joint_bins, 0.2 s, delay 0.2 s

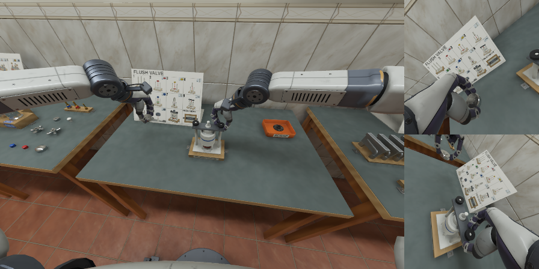R joints 113 35 -111 104 87 -46 33, 561 -51 178, 0 -1 -100, 75 66 -1, 34, tips 15 22 124, 24 71 125, 7 72 125, -10 40 66, -21 39 59. L joints 123 58 -119 112 77 -59 54, 567 256 202, 0 0 -100, -100 8 0, 34, tips 15 -22 124, 23 -70 125, 6 -71 126, -10 -43 56, -22 -42 51. Torso joints 607. Base. Head 3 45. Camera 131 4 541, 71 4 -70, 6 -100 0

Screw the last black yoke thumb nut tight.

107 122 154 100 170 96 33 90 128 128 128 128 128 128 128 128 128 128 128 128 128 128 128 128 128 128 128 128 128 128 50 128 128 128 128 128 128 128 128 128 128 128 128 128 128 128 128 128 128 128 128 128
